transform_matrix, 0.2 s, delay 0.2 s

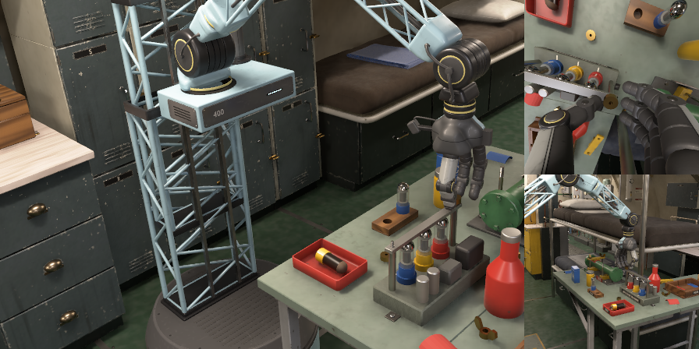R 854 43 170, 0 0 -100, -25 97 0, 32, tips 0 -29 176, 30 26 178, 0 26 178, -30 26 178. Camera 1500 -961 826, -70 55 -45, 65 76 -9
matrix: -0.967 -0.254 0.001 0.854 -0.254 0.967 0.002 0.043 -0.002 0.001 -1.000 0.170; gripper: 0.032; thumb: 0.000 -0.029 0.176; index: 0.030 0.026 0.178; middle: 0.000 0.026 0.178; ring: -0.030 0.026 0.178

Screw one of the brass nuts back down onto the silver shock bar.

matrix: -0.532 -0.847 0.001 0.852 -0.847 0.532 0.001 0.042 -0.002 0.000 -1.000 0.168
